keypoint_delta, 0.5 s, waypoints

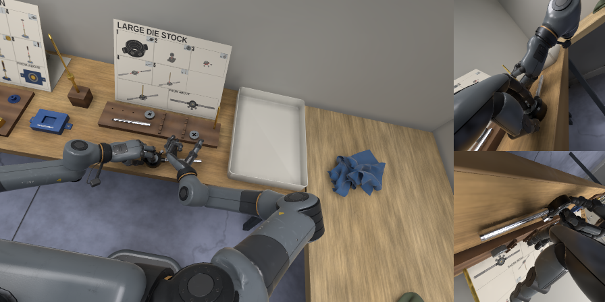R -4 799 453, 26 -6 96, -85 45 26, 92, tips 17 -8 123, 28 98 125, 6 102 125, -13 40 67. L -143 851 392, 41 89 19, -83 45 -33, 28, tips 17 -25 123, 26 -69 124, 6 -69 124, -13 -40 66. Base. Camera 882, 16 87 47, 98 -18 0

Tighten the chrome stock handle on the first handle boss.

R479462510531630451596550468t500519501i498480500m500477500r500500500 L499511502507495502484509493t499499500i500501500m500510498r500500500 B500500500
